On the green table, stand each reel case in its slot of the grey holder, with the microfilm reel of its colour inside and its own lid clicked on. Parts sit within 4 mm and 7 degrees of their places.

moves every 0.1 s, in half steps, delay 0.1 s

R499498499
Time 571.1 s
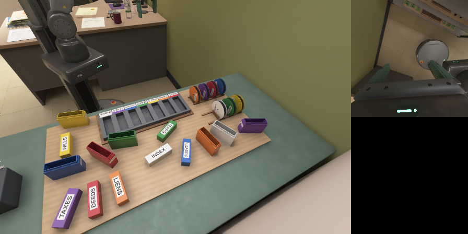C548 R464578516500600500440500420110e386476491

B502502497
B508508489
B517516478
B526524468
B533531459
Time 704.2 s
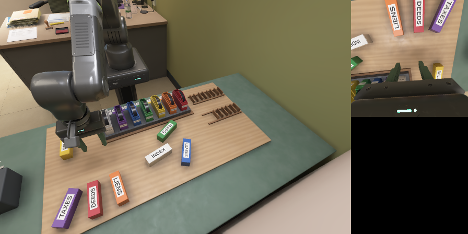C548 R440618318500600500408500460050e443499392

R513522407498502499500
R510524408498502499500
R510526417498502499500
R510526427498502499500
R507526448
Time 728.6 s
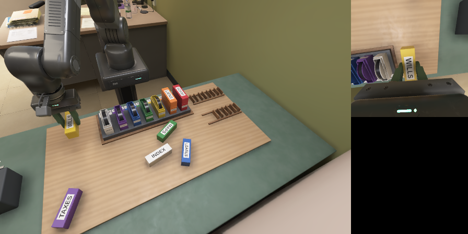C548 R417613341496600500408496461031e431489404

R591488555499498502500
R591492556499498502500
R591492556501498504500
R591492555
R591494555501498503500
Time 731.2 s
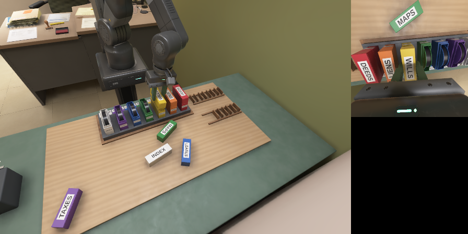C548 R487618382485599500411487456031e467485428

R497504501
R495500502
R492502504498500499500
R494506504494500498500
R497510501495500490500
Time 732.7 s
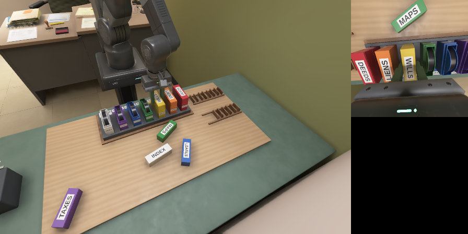C548 R486622382499600500410499456031e466485426

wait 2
R499516502
R499504502498500499512
R499502502
hold
R498506499
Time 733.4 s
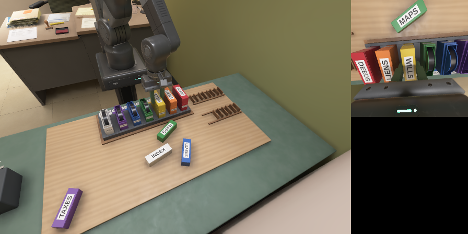C548 R486622382499600500410499456031e465485427

R498506499
R499504502
R499504502
hold
hold
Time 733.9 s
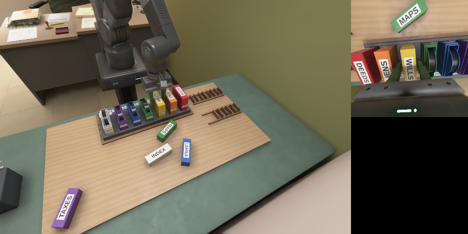C548 R486624382499600499410499456043e466486426

hold
R500486500
R500464500
R497452501500504500500
R498456499500512500500
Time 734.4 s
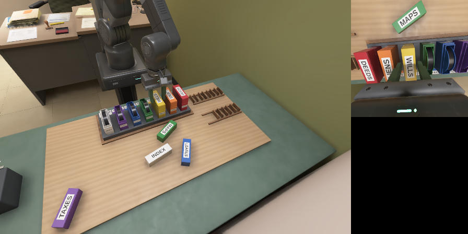C548 R486619382500600499410499456043e464484428

R503466492500522500507
R506478483500530500500
R509486474501534498500
R510492470503536499500
R512496464500536500500
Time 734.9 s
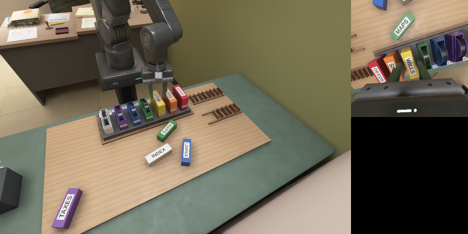C548 R488612377500600500402500480050e460482431

R514500460500534500500
R515502456500534500500
R516504455500536500500
R516506455498536499500
R515512456498534499500
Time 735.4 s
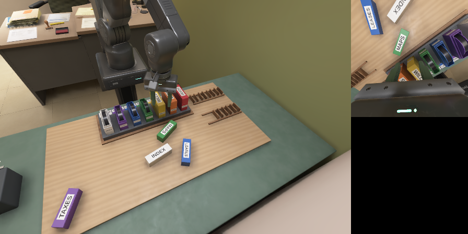C548 R492612366500600500401500514050e464486423

R514518458500534500500
R514526460501536498500
R512538464499534497500
R508552471498532499500
R506554481500528500500
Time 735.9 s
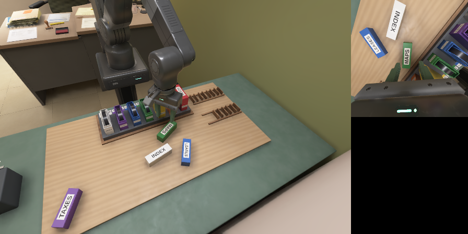C548 R496620354500600500411500546050e469493413

R503548491500520500500
R501536498500512500500
R499522502
R499510502
hold
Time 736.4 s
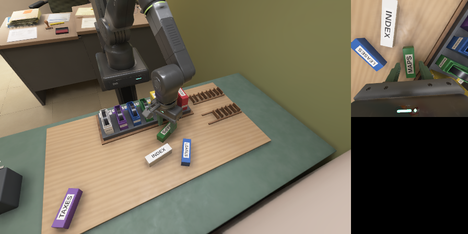C548 R497631352500600501418500557050e474500406

hold
hold
R497508501
R497524501498500499500
R497534501
R499532502
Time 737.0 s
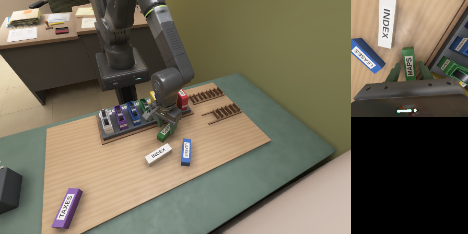C548 R497635352500600500418500557050e476501405

R499522502500500500475
R497512501
hold
hold
hold
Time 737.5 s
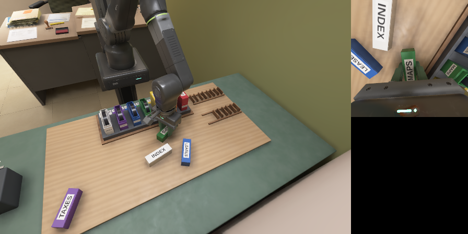C548 R497639352500600500418500557031e478505402

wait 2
R500484500500500500490
R500456500
R499428504500494500500
R496406507499486502500
R490404509501476503500
R482416515503468503500
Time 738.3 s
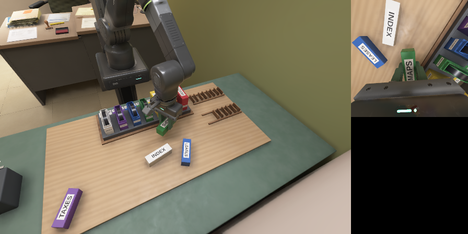C548 R497625353500600500415500553031e472497409

R476434521502464505500
R472450526502464505500
R471466530504464506500
R467478533504464506500
R464486536502464505500
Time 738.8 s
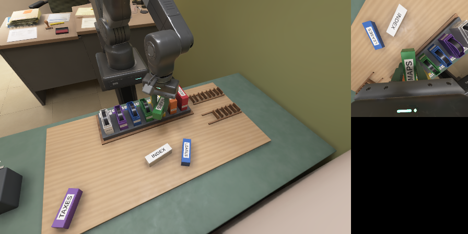C548 R490608359495600501403495522031e464487420

R462492538502464505500
R462496538502464505500
R464500536502464505500
R466506533502462505500
R469510529502462505500
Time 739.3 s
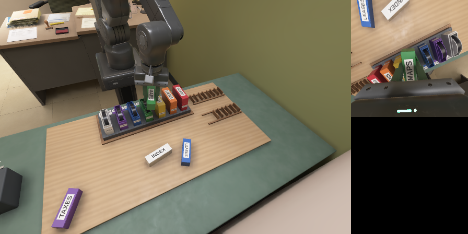C548 R481606368490600501401490487031e459483427

R474518525503466503500
R481526519503468503500
R488528511501476503500
R494520506499488502500
R497512503
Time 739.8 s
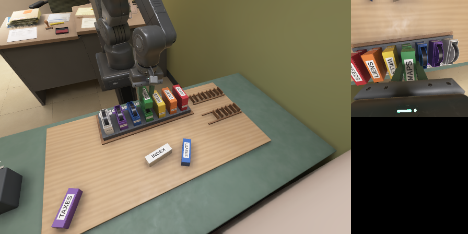C548 R475612374487599500410488457031e459482427

hold
hold
hold
R499504502
R499514502
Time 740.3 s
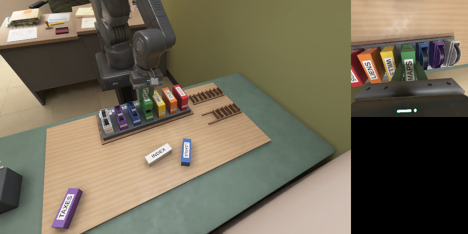C548 R475614374486599499411487456031e460483426

R499520502499500502500
R501522503
R501518503500500500500
R499512502
R495506502
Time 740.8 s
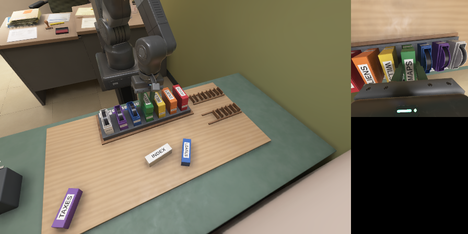C548 R475619374485599499411487456031e463485423

R492502504
R494502504498500499500
R497506503494500498500
R499508502498500489500
R500506500504500476500
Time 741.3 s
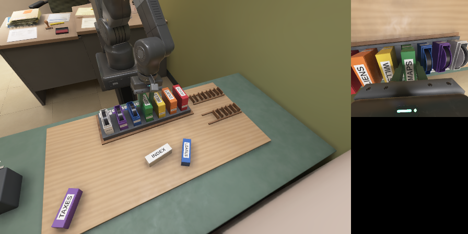C548 R474621375487599497411487456031e463485423

R498504499506500477500
R500502500502500488500
hold
R499498502
hold
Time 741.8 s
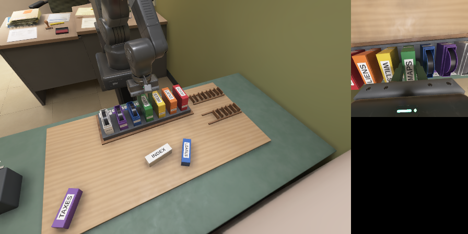C548 R474622375500600500410500456031e460485422

R499504502
R499512502
R499520502
R499526502
R499530502
hold
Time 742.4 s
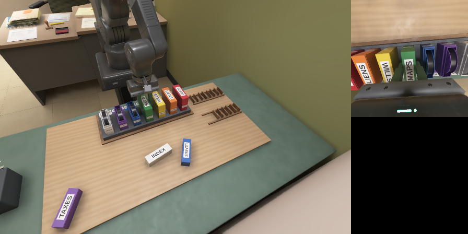C548 R474622375500600500410500456031e460485421

hold
R499528502
R499516502
R499504502500500500512
R499502502
hold
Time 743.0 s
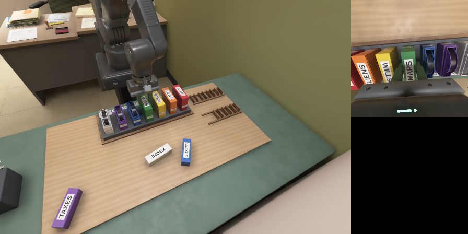C548 R474622375500600500410500456031e460485421

R499506502
R499506502
hold
hold
hold
R498484499
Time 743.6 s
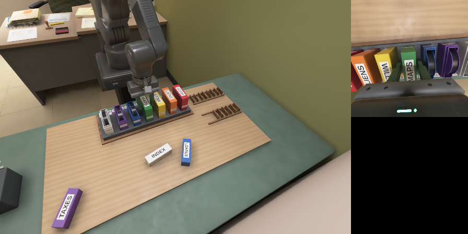C548 R474624375500600500410500456043e460486421

R498458499
R506444494500504500500
R518448483500512500500
R536468462500518500507
R554490440500522500500
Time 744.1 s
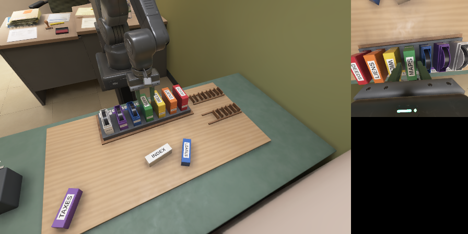C548 R476613373500600500408500460043e456482426

R567506428500524500500
R570516425500524500500
R570520425500524500500
R570522425499522497500
R570524427499522497500
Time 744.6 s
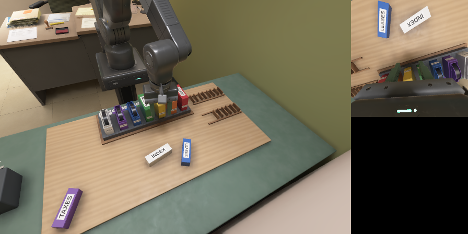C548 R494615354499600500402499481050e467491414

R570528427498522499500
R566532430498522499500
R559536438500520500500
R545536450501518498500
R530536468499514497500
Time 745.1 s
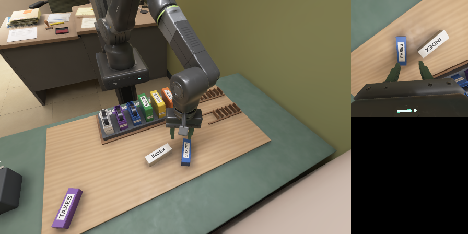C548 R513623334499600501400499502050e480509400

R514530484498508499500
R504522495498504499500
R500512500
hold
hold
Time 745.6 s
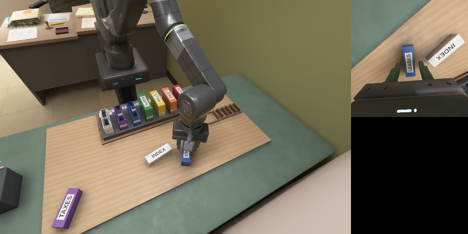C548 R517631329500600500400500509050e484516395

R497498501
hold
R497508501
R497524503
R499534504
R499530502
R500522500500500500475
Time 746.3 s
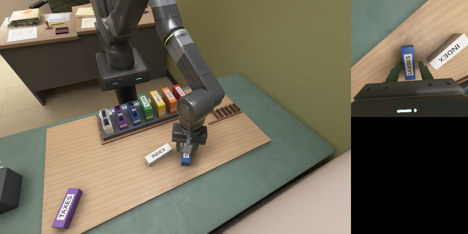C548 R517636329500600500400500509050e485518394

R497510501
R497502501
hold
hold
hold
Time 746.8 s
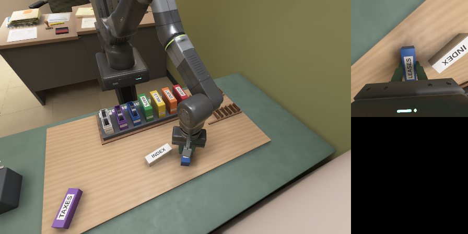C548 R517639329500600500400500509031e486520393

hold
R497484501500498500490
R497460503500496500500
R486436510499494502500
R469420523501488504500
R452420534501484504500
R438432544501482504500
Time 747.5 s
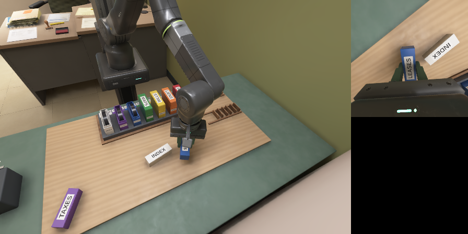C548 R514627331498600500400498504031e482512398

R429444552502480505500
R424454556502480505500
R421462558502480505500
R420468559502480507500
R419470559502482507500
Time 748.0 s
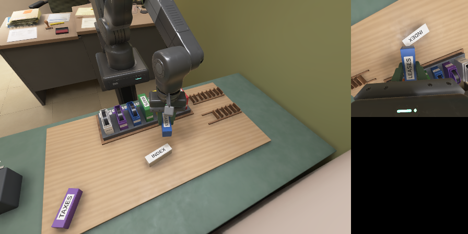C548 R495612345495600500401495485031e469494410

R419470559502482505500
R418474561502480505500
R418482561502478507500
R424494556502480507500
R434512549502482507500
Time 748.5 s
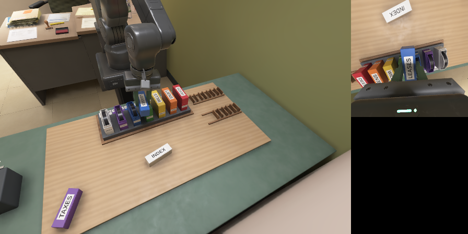C548 R472605362489599500406490466031e456483424

R452526536501486504500
R472534520501490503500
R489532509501494503500
R497522503
R499510502
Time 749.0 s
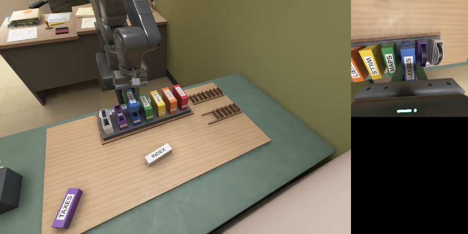C548 R461612370485599500412487455031e453482425

hold
hold
hold
R499506502498500499500
R501516503
R501522503498500499500
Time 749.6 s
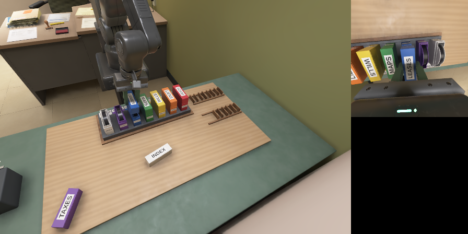C548 R461614370485599499412487455031e454482424

R501522503
R499520502
R499512502
R497504501
R494500504
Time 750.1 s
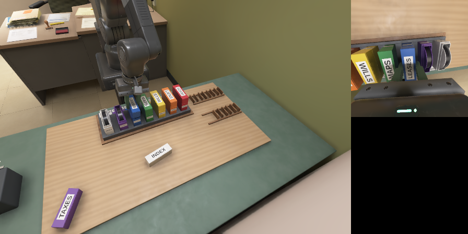C548 R462619370486599499412487455031e457485420

R494502504499500497500
R497508503495500496500
R497510501497500490500
R500508500503498478500
R500504500504500476500
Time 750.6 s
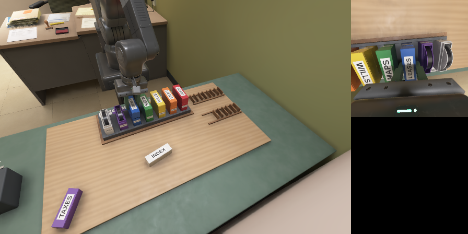C548 R461621370489599497411489455031e456485420

R498500499503500486500
hold
hold
hold
R499508502
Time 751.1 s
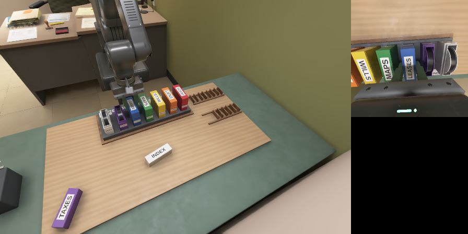C548 R461622370501600499411500455031e453484419

R499518502
R499524502
R499530502
hold
hold
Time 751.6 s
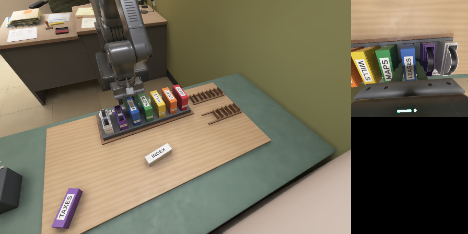C548 R461622370500600500411500455031e453485417

hold
R499516502
R499504502498500499512
R499500502
R499502502
R500504500
R500506500
